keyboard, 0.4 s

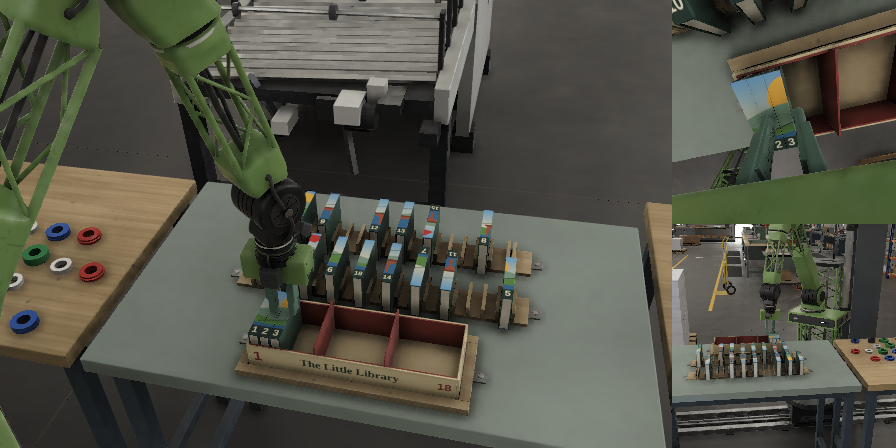R -137 843 858, 0 100 0, 97 0 -26, 24. Base. Camera 933, -3 61 79, 100 6 0

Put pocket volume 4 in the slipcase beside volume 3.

> d4 r10 w58 z20
